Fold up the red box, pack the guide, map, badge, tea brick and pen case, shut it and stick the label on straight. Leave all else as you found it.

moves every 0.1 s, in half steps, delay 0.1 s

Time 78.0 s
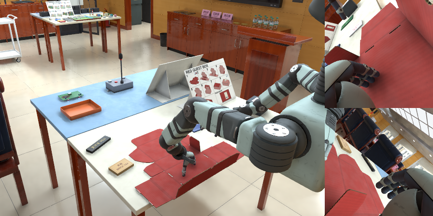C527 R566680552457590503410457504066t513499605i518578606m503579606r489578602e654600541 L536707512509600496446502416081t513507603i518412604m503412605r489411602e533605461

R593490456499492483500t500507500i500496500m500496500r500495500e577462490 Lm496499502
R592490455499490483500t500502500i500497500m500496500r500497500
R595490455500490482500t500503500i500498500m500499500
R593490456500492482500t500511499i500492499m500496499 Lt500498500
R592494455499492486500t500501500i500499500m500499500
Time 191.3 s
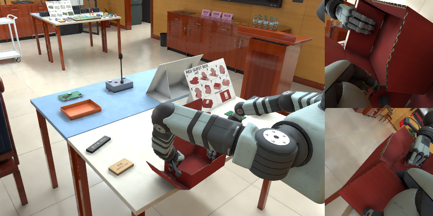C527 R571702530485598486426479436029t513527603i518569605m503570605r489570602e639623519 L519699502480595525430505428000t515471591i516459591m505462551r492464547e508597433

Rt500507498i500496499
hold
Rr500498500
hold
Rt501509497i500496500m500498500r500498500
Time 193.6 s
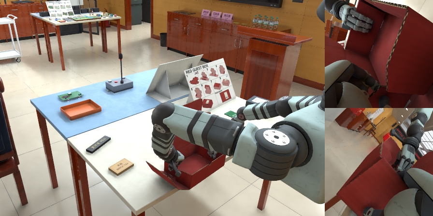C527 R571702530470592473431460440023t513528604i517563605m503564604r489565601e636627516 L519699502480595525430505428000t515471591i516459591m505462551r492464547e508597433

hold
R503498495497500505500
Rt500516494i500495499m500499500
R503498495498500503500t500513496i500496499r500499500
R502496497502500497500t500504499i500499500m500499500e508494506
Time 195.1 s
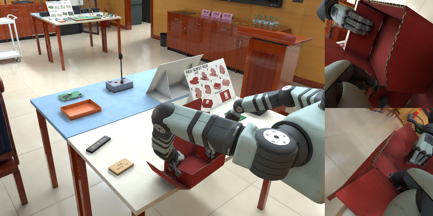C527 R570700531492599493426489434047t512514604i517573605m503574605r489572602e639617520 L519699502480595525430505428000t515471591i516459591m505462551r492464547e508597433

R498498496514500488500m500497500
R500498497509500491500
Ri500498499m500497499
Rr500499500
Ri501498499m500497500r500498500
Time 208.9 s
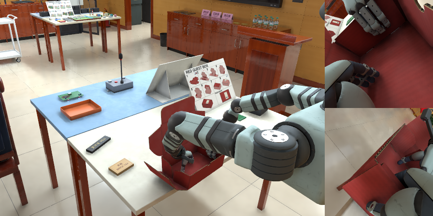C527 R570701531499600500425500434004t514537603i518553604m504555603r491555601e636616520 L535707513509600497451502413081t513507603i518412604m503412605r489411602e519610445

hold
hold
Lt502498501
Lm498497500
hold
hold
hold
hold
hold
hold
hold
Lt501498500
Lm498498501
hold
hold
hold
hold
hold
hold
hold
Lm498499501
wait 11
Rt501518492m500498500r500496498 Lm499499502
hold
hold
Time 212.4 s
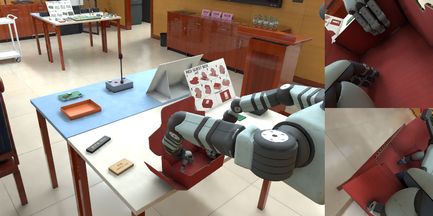C527 R570701531499600500425500433004t513537603i518553604m504555603r491555601e636615520 L535707513509600498451502413081t513507603i518412604m503411605r489411602e519610445

R500510497494500505500t501515493i499489496r500497499
R498506496486500512500t501511495i499492497m499500500r500499500 Lm498499500
R496502495484500516500t500509497i499494499m500501501r500500501
R495500494484500516500t500507497i499496499m500502500r500501501 Lt500498501
R496502495483500517500t500506498i499498499
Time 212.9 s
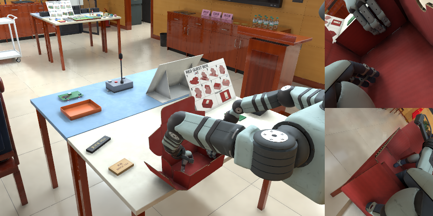C527 R570701531492599493426490434006t513536604i518553604m503555604r490555601e637617520 L535707514510600498451503413081t514508603i518412604m504413606r489411602e519610445

R496506495485500518500t500506498i499500500m500501500r499501501 Lt499497501
R498508496487500515500t500506498i500501500 Lm498497500
R498512496489498512500t500505498
R496518495m500501500
R497522493t499505498
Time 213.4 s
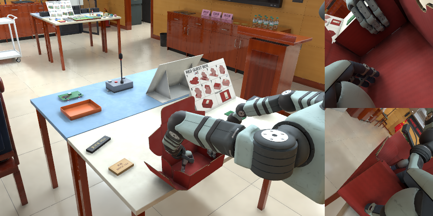C527 R570701531479596482428472436010t514534604i517555604m503557604r489556602e638622519 L535707514509600497451502413081t513507603i518412604m503412605r489411602e519610445

R499524494i500499500 Lm498497501
R499528494i500500501
hold
Rt500508498i500499500
hold
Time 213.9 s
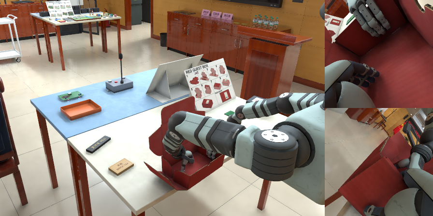C527 R569702530478596481429471436014t513531604i518556605m503558604r489556602e636624517 L535707513509600497451502413081t513506604i518412604m503411605r489411602e519610445

hold
hold
Lm499498500
hold
hold
hold
hold
hold
hold
hold
Lm499499501
hold
hold
hold
Lt500498500
hold
hold
Lm499499501
hold
hold
hold
hold
hold
hold
hold
hold
Lm500499501
hold
hold
Lm499499501
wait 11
Lm498499500
hold
hold
hold
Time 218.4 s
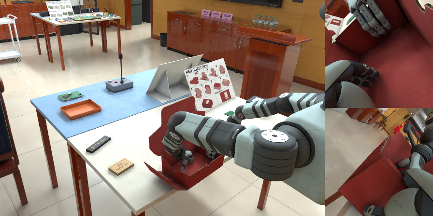C527 R569702530478596482429472436014t513531605i518556605m503558604r489556602e636624517 L535707513509600497452502413081t513507603i518412604m503412605r489411602e519610445

hold
Lm499500501
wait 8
Lm499500502
hold
hold
hold
Lm499500501
hold
hold
hold
hold
hold
R503524495 Lm499500500
R503530495
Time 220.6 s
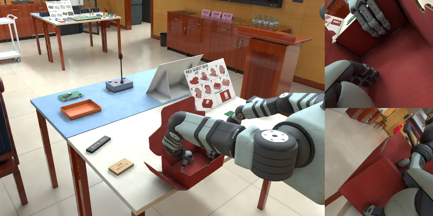C527 R569702530478596482429472436014t513531605i518556605m503558604r489556602e636624517 L535707513509600498452503413081t513507603i518412604m503412606r489411602e519610445

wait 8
Lm500501501
hold
hold
Lt501498500
hold
hold
hold
Lm499502502
hold
hold
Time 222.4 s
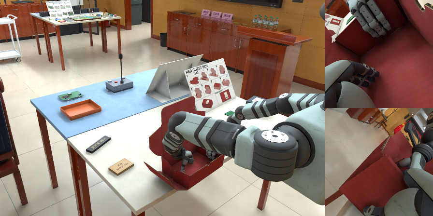C527 R569703531478596482429472435014t513530605i518556605m503558604r489556602e635624517 L535707513509600497452502413081t513506603i518412604m504411605r489411602e520610445

Lt500499501
hold
Lm499502501
hold
hold
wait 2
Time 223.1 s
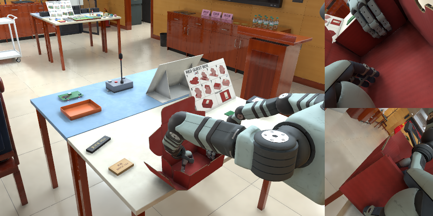C527 R569703531478596482429472435014t513530605i518556605m503558604r489556602e635624517 L535707513509600498452502413081t513506603i518412604m503412606r489411602e520610445

hold
hold
hold
hold
Lm499501500
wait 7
Lm499501501
hold
hold
Lm500501502
hold
hold
hold
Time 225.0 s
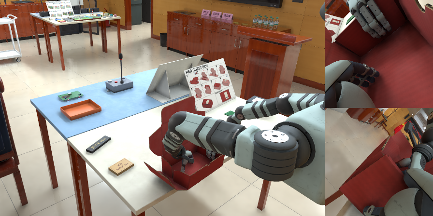C527 R569703531478596482429472435014t513530605i518556605m503558604r489556602e635624517 L535707513509600497452502413081t513506603i518412604m503412605r489411602e520610445

Lm499502501
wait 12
Lm499501500
hold
Rt500508498 Lt500498500
R503516495t500503499i500499500
R503506495497502498500t500499500i500501500
R503494495m500501500r500501500
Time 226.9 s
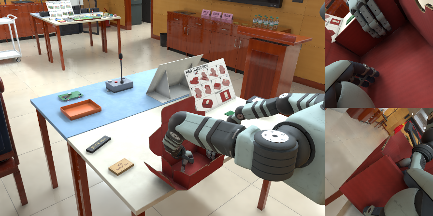C527 R569703530478596482429472435015t513530605i518556605m503558604r489556602e635624517 L535707513509600497452502413081t513506603i518412604m503412605r489411602e520610445

R503482495498500499500i500502500m500502500r500502500e511490508
R502468497502500497500t501500500e514480512 Lm498501502
R500458497506500495500t500498500i500503500m500503500r500503500 Lt499497500
R500450497507500493500t500493499i500506500m500506500r500506500
R498442499506500492500t500486499i500510501m500510501r500509500 Lt498498501
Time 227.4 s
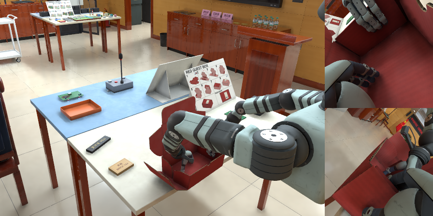C527 R569697530481597484428475435019t513527605i518558605m503560604r489558602e640619520 L535707514509600497451502413081t514507603i518412604m504412605r489411602e519610445

R496426502507500490500t500484499i500512500m500512501r500511500 Lm498501502
R492410504510500490500t500485500i500513501m500513501r500512500
R495432504507500493500t500487500i500512500m500512500r500512500
R497470500t500491500m500509500
Rm500504500r500504500 Lt498498500m498499501
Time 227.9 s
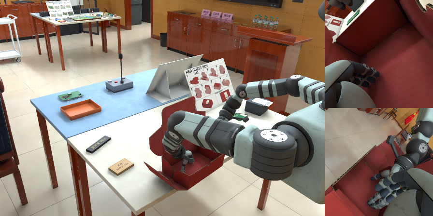C527 R568679531489599491426486434054t513509605i518575606m503576605r489574602e644606524 L535707514510600498451503413081t513507604i518412604m503413606r489411602e519610445

Ri500500499r500499500
Ri500498500m500498500 Lt498498500
Rm500497500 Lt498497500m498499500
R500502500i500498500m500497500
R500504500m500497500
hold
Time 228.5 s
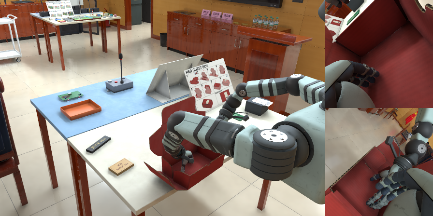C527 R568678531489599491426486434062t513503604i518577605m503578605r489576602e644606524 L535707513510600497452502413081t513506603i518412604m503412605r489411602e519610445

hold
Lt499497501
hold
Lm498499501
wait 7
Lt499498500
hold
Lm498498501
hold
hold
hold
Lt499497501
hold
hold
hold
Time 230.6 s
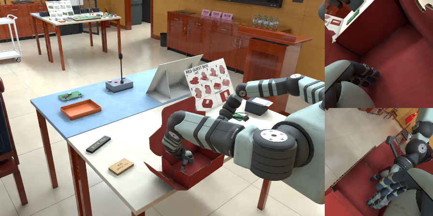C527 R568679531489599491426486434060t513503604i518575605m503576605r489576602e644606524 L535707514509600497451502413081t513507604i518412604m503412605r489411602e519610445

hold
hold
Lt499498500
hold
hold
hold
hold
hold
Lm498497501
Lt499497501
hold
hold
Lm498497500
Lt499498500
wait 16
Lm498497500
Lt500497501
hold
hold
hold
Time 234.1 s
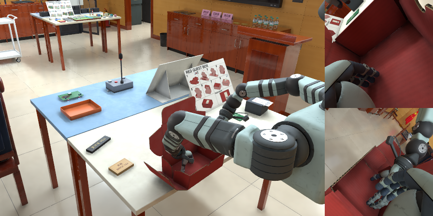C527 R568679531489599491426486434060t513503604i518575605m503576605r489576602e644606524 L535707513509600497451502413081t513506604i518412604m503412605r489411602e519610445

hold
Lt500498500
hold
hold
Lm498497501
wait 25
Lt499497501
hold
hold
hold
hold
hold
hold
hold
Lm498497500
hold
hold
Lt500498500
hold
hold
hold
hold
hold
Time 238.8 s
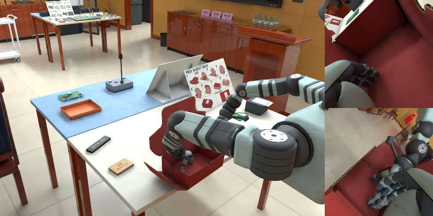C527 R568679531489599491426486434060t513503604i518575605m503576605r489576602e644606524 L535707513509600497451502413081t513506603i518412604m503411605r489411602e519610445

Rt500497500i500503500m500503500r500503500 L499490492t499490502i500507501m499503500r500503500e494492498
Rt500493500i500507500m500506500r500507500 L497462490i500510501m500507501r500507500e484466491
Rt500490500i500507501m500510500r500510500 L495432487t500492501i500513501m501512500r500510500
Rt500490499i500507500m500510500r500510500 L493414475i500511500m501512500r500511500
Ri500505499 L488408465500502500500i500505500m500511500r500511500
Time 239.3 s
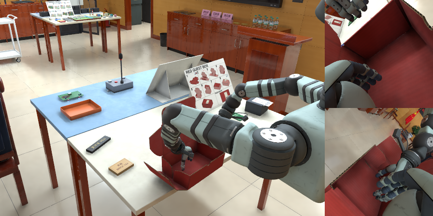C527 R568679531489599491426486434076t513495605i518583606m503583606r489584602e645606524 L534698512509599495452500412063t512497605i517424605m503419605r489419602e516602443

R499498494501502498500i500504499 L483406461t500498500i500504500m500505500r500505500
R475502487499512492500 L476414458503506500500t500497500m500505500r500505500
R452504478499522484500e458514487 L469426454507512497500t500497500
R437506471500528483500e450518484 L459442444512518496500t500501500m500501500
R437506471500530483500 L450454436518524495500t500487499i500508499m500504499
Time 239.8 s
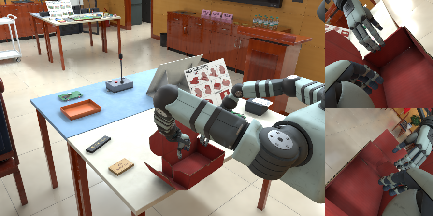C527 R564679529494599491420490440081t513491604i518588605m503588606r489588602e641607523 L529678503509600498448503415053t513494605i517429605m503428605r490428602e509583432

R442514474500526486500 L447460433522526496500t500499500i500501500m500501500
R447530478501522488500 L445462432523528494500t500495500i500502500m500502500
R459554486500514493500 L444472434523522492500t500504500i500496500m500499500
R466574493 L438486432524514487500m500499500e470538425
R478580497 L432500433524508480500
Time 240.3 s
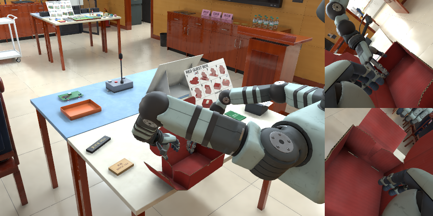C527 R548688524505599490409500459081t513491604i518588605m503588606r489588602e627611518 L513667485517597516431523432047t513490605i517431605m503430605r490429602e500579413

R487574498 L429510431524504476500
R497558498 L434520434524500476500
R504546498 L440528439524500476500
R506532499 L456538455521500478500
R506526499 L470550467517500483500
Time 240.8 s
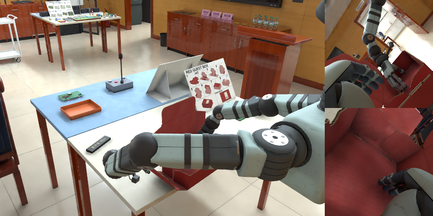C527 R545705523504599490409500459081t513491604i518588605m503588606r489588602e615622508 L496671470538586536437552442050t513492605i517430605m503430605r490429602e495599396

R506522499e475524466 L481556479516500484500
L494564491513500485500
R508518496 L507570505509498487500
L517570517509498491500
Rm497502502 L521560522506498495500
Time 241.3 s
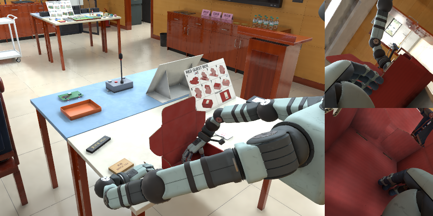C527 R544706524501600490409497458081t513490603i518588605m506587604r489588602e612625503 L493686467548575545445566448050t513492605i517430605m503430605r490429602e502629397

L517536517502500497500
Rt499501500m496503502 L506514509
R509518494
Rm495503502
hold
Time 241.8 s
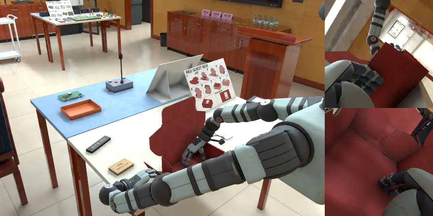C527 R544706524501599490409496458081t513490603i518588605m506587605r489588602e612625503 L496693469550573547447568450050t513492605i517430605m503430605r490429602e508637404

Rt499502501m494504502
hold
Rt499502500m493505501 L500500503
L499502504
Rm493505501
Rm493505501
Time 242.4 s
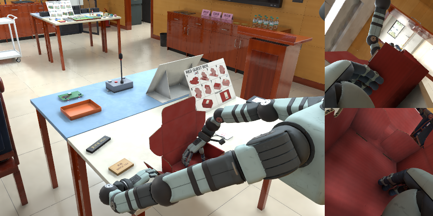C527 R544706524500599490409496458081t513491604i518588605m505587605r489588602e612625503 L496693469550573547447568450050t513492605i517430605m503430605r490429602e508637404

Rt499502500m492505501
L499500502
Rt500503500
Rt500504500 L506494509
Rm493504500 L519484525499498502500
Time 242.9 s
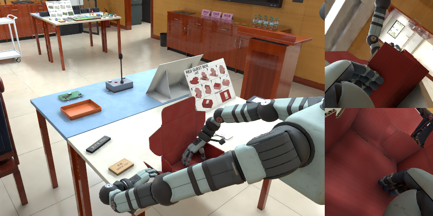C527 R544706524500599490409496458081t512492603i518588605m503589606r489588602e612625503 L496693470550573547447568450050t513492605i517430605m503430605r490429602e508638404

Rt500505502i500495501m498498500 L530472538
Rt501517503i499487503m500493501 L534462539497500505500
Rt501531502i499480503m501488501 L537460538494500505500
Rt501531502i499485502 L540464538493500507500
Rt500527502i500493501 L541470539493500507500
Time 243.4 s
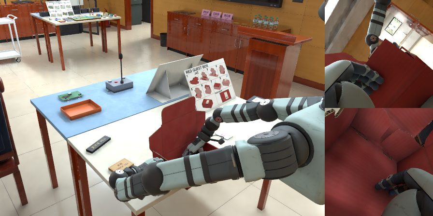C527 R544705524502600491409498458073t513497605i517575608m504588605r489588602e611625503 L504685478547577544445564447050t513492605i517430605m503430605r490429602e502626402

Rt500516502i500501500m499493501 L543474540491500509500
Rt500506501i500505499m499496501 L544480541491500509500
Rt500500501i500508499m499498501 L545486544491500509500e494456523
Rt500497500i500509499m499499501 L538492536493500507500
Rt500495500i500507499m500500501
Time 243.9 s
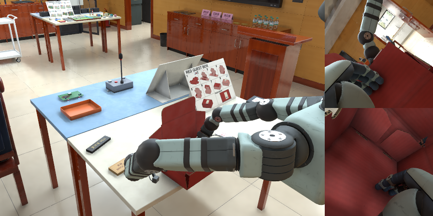C527 R544705524503600491409499459067t513502606i517579607m504585605r489588602e611625503 L515680488540583539440556443049t513492605i517430605m503430605r490429602e498611407

Rt500494499i500504499m500501501 L505498506
Rt500493499i500504499m500502501 L502500501i500499501
Rt500493498
Rt500493498
Rt500493498i500501499 Li501499500
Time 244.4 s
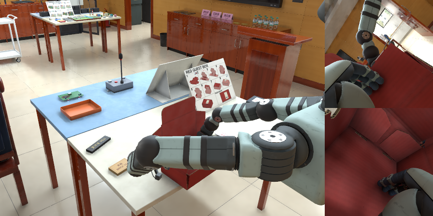C527 R543705524502600491409498459072t513500606i517585605m504584605r489588602e611625503 L516680489540584538439555442050t513492605i517430606m503430605r490429602e498610409

Rm499503501 L505500503
Rt500494499i500501500
Rt500495499
Ri501504499
Rm499502501 L502500501
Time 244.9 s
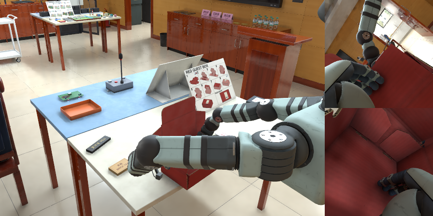C527 R544706524501600491409497459079t513495605i517586605m504586604r489588602e611625503 L517680490540584538439555442050t513492605i518429606m503430605r490429602e498609409

L503500502
L514504512495500504500i499499499
L526510526493500507500
L533518533489500512500
L531528529485500514500
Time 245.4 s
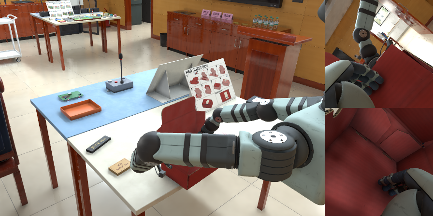C527 R544706524501600491409497459080t513494604i518587605m504586604r489588602e611625503 L520681493537586535438551441050t513492605i517429605m503430605r490429602e498608411

L524536522482500519500
L517542517478500521500
L512542511478500521500i500500501
L505540506482500519500i500501501m500499501
L502540501486500517500
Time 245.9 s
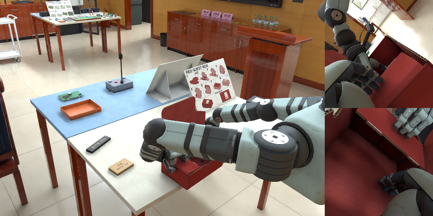C527 R544706524501600491409497459080t513494604i518587605m504586604r489588602e611625503 L524691496521596520431529434050t513492605i517428605m503430605r490429602e502604422

L497540498485498514500
L496538495484500516500
L495534494482500519500
L493528493477500523500
L492522494476500524500i501501499
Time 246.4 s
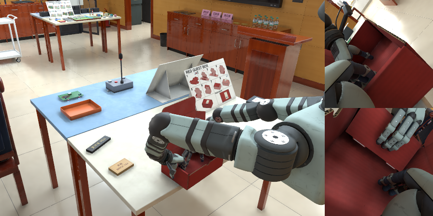C527 R544706524501600491409497459080t513494604i518587605m504586604r489588602e611625503 L523700495507600506428509431051t513492605i517429606m503429605r490429602e506603430

L492512494479500522500
L491504491483500517500m500501500
L488498489486500512500i500501500
L488492489493500507500
L486492488m500502500
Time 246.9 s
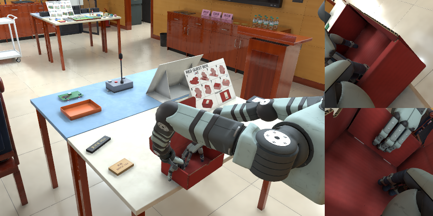C527 R544706524502600491409498459080t513494604i518587605m504586604r489588602e611625503 L520702492491599491428487432052t513492605i518427605m503427606r489428602e510597437

L485492487i500504501m500504500
L488494489i500506501m500506499r500503500
Li500507501m500508499r500504500
Li500508500m500509499r500505500
Li500509500m501509499r500505500
Lm501510499r501506499
R516520494 L493500495494498505500i499509499m501510498
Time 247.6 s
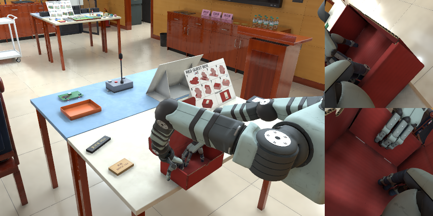C527 R544706524502600491409498458081t513494604i518587605m504589604r489588602e611625503 L518700491490599491428487432054t513492605i518426606m503426606r489427602e510595436

R515522496 L492498494486500512500i499510499m500510498
R518524498 L490496493486500512500m500510498r500505500
R520524499 L489496492490500510500
R522522501 L485496490493500507500e502494501
R520522502 L485494487494498505500i500509500m500510498
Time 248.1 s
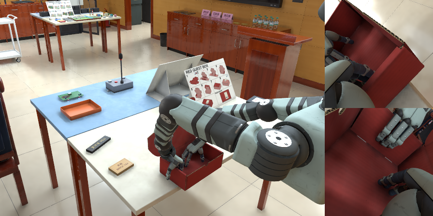C527 R544706524502600491409498458081t514494604i518587605m505592604r489588602e611625503 L518700491483597484429477434051t513492605i517428605m503428605r490429602e513592440

L485494487495498504500
hold
R520524499 L492498494i500510500
Lm501510498
hold
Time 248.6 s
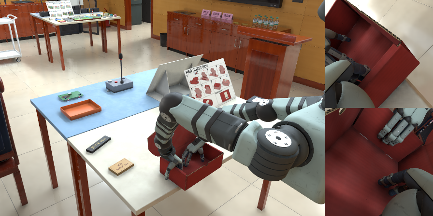C527 R544706524503600491409499458081t515495605i518587605m505593604r489588602e610625502 L516699490480596481430473434051t513492605i517429605m503429605r489429602e513591440

Lt500499500i500504500m500506500r500502500
L495500497503498500500t500495500i500501500m500501500r500501500
R518522498 L496500499505498496500i500499500m500500501r500501500
L499500502507500493500i500499500r500501500
R516522499 L502502504507500493500t500496500i500499500m500501500r500501500
R514520498 L505502506507500493500t500496500i500499500m500500499r500501500
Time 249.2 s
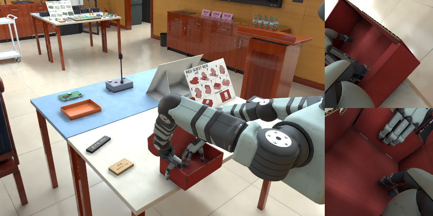C527 R544706524503600491409499458081t514495605i518587605m505593604r489588602e611625503 L516699490483597484429476433048t513488605i517427606m504427606r489428602e512592438

R515520496 L507502507506500492500t500496500r500500499
R515520496 L507502507506502492500t500497500r500499500
R515518496 L507502507507502493500t500497500i500499500r500499500
R513518495 L505502506507500493500t500497500
L505502506507500493500t500497500
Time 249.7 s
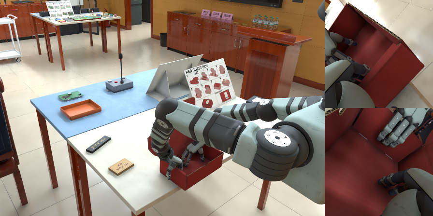C527 R544706524502600491409498458081t514493604i518587605m505592604r489588602e611625503 L518700491489599490427485433044t513483605i518426606m504427605r489428602e510595436

R513518495 L505502506507500493500t500497500i500499500
L507502507507500493500t500497500
L507504505507500493500t500497500i500499500
L507504505507502493500t499497500i500499500
L505502506506502492500t499497500i500499500
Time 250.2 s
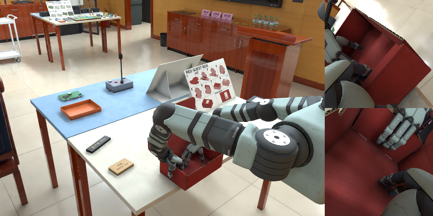C527 R544706524502600491409498458081t513493604i518587605m505592604r489588602e611625503 L519700493495600495427493432041t513479605i518425606m504427605r489428602e508598434

L505502506505500493500t500497500i500499500
L505502503503500495500t500497500i500499500
Li500499500
Lt501496498i500502500m500502500r500501500
Lt501486495i500508500m500505500r500502500
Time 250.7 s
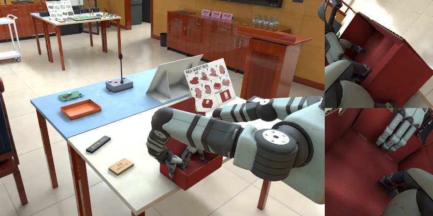C527 R544706524502600491409498458081t513493604i518587605m505592604r489588602e611625503 L520701493500600500426500433039t512477605i518424606m504427605r489428602e508600433

Lt503477491i500514500m500508500r500504500
Lt503475489i500514499m500507499r500504500
Lt503476490i500512499m500507499r500504500
Lt502478491i500509498m500507499r500504500
Lt502480491i500507498m500506499r500504500
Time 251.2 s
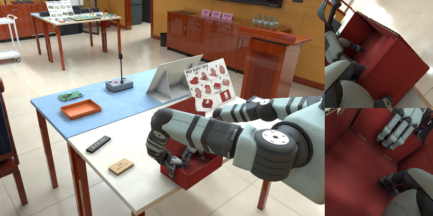C527 R544706524501600491409497459081t512491603i518587605m505589604r489588602e611625503 L519702493500600499426500432016t514466601i518439605m504436604r489432602e507601432

L507494507t502478489i500509497m500506499r500505499
Lt503476487i499510497m500505499r500505499
Lt503474486i499512497m500507499r500505499
hold
Lt503474485i500512497r500503500
